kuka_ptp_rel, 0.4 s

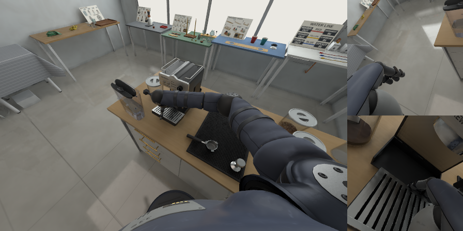R joints 69 18 -87 76 42 -89 111, 612 -105 69, -6 12 -99, 65 -75 -13, 96, tips 16 -14 122, 22 112 122, 5 109 125, -12 109 121, -27 101 103. L joints -14 77 53 117 84 -95 16, 400 467 392, 0 0 -100, -100 0 0, 96, tips 15 12 123, 21 -106 124, 4 -106 125, -13 -107 122, -28 -104 102. Torso joints 844. Base. Head -15 51. Camera 124 -20 649, 61 -16 -78, -26 -97 0

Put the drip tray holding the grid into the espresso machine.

R: PTP_REL {A1 -0.59, A2 -2.66, A3 1.06, A4 -8.95, A5 0.72, A6 4.72, A7 -4.70}
R: GRIP(94.2)
L: PTP_REL {A1 0.02, A2 -0.06, A3 0.07, A4 0.04, A5 0.00, A6 -0.08, A7 -0.01}
